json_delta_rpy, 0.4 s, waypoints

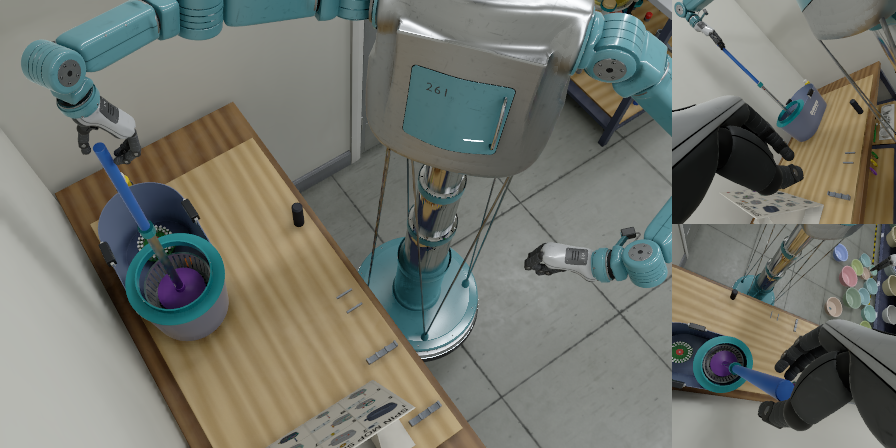R 459 -562 777, 26 -39 -88, -35 81 -46, 38, tips 15 20 124, 22 73 125, 4 74 125. L 300 242 484, 1 -34 -94, -7 94 -34, 2, tips 15 -34 124, 16 -59 125, 6 -44 74. Base. Camera 956 50 1775, -43 -16 -89, -31 95 -2

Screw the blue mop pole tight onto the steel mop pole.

{"right": {"position": {"x": 0.2, "y": -0.2, "z": -0.3}, "rotation": {"roll": -0.4, "pitch": -0.2, "yaw": 41.6}, "grip": 0.28, "thumb": {"thumb_x": 0.1, "thumb_y": 11.1, "thumb_z": -2.0}, "index": {"index_x": -1.0, "index_y": -7.1, "index_z": -1.0}, "middle": {"middle_x": 0.0, "middle_y": -4.8, "middle_z": -0.9}}, "left": {"position": {"x": 0.5, "y": -0.2, "z": -1.0}, "rotation": {"roll": 0.0, "pitch": -0.1, "yaw": 0.2}, "grip": 0.01, "thumb": {"thumb_x": 0.3, "thumb_y": -0.4, "thumb_z": -0.1}, "index": {"index_x": -0.2, "index_y": -0.4, "index_z": 0.0}, "middle": {"middle_x": 0.0, "middle_y": 0.1, "middle_z": -0.4}}, "base": {"forward": 0.2, "left": 0.3, "turn_left": 0.0}}
